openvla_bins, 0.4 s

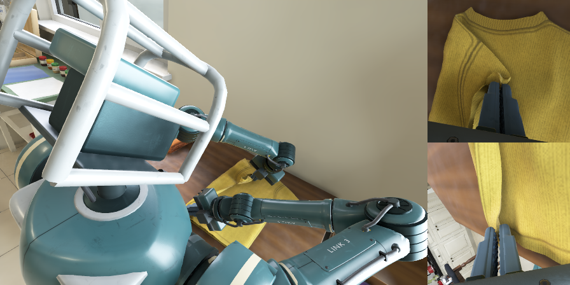R -73 207 732, -70 21 68, 41 90 15, 5. L 156 129 894, -28 44 85, 67 72 -16, 2. Base. Camera 614, 12 -82 -56

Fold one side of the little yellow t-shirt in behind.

128 127 128 128 128 128 16 126 117 126 129 127 130 0 128 128 128
